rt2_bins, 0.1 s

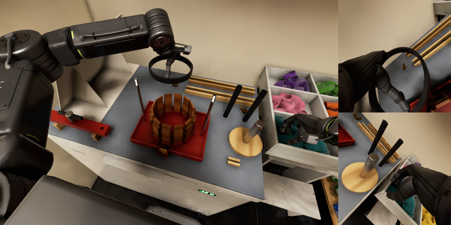R 454 -260 129, -1 1 -100, 99 17 -1, 26, tips 13 20 105, 19 59 105, 5 59 105, -8 34 56, -18 32 50. L 588 150 188, -5 -2 -100, -100 -1 5, 81, tips 11 28 91, 17 -109 91, 3 -109 91, -10 -109 89, -26 -105 70. Base. Head 17 52. Camera 126 21 546, 58 18 -79, 29 -96 0

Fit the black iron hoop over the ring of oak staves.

0 128 128 128 128 128 128 171 128 128 128 128 128 128 128 128 128 128 128 128 128 128 128 114 123 127 128 127 128 0 128 128 128 128 128 128 128 128 128 128 128 128 128 128 128 128 128 128 128 128
